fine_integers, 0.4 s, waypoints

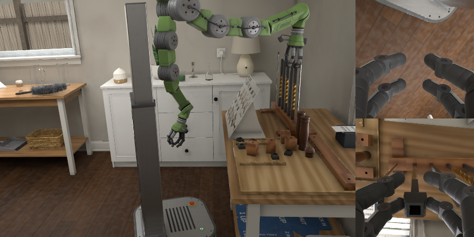R 664 -65 1121, -10 2 -99, 17 99 0, 21, tips 18 -19 146, 18 19 147, -18 20 147, -18 -20 147. L 75 289 606, -36 -2 -93, -88 -33 34, 20, tips 18 18 146, 18 -18 146, -18 -18 146, -18 18 146. Base. Camera -189 -1582 1402, 15 94 -31, 98 -17 -5
66390,-6493,112128,-2514,-30283,-192,2126,1848,-1873,14641,1842,1853,14681,-1842,1998,14672,-1842,-1983,14674,7539,28851,60593,23554,-16684,-4186,2038,1843,1824,14634,1842,-1814,14637,-1842,-1842,14648,-1842,1836,14648,0,0,0

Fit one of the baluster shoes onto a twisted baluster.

66342,-6547,108840,-2641,-31850,0,2166,1848,-1869,14644,1842,1842,14686,-1842,-1102,13271,-1842,1018,13273,7535,28852,60594,23560,-16688,-4173,2037,1843,1837,14637,1842,-1841,14645,-1842,-1868,14656,-1842,1863,14657,-3,14,1
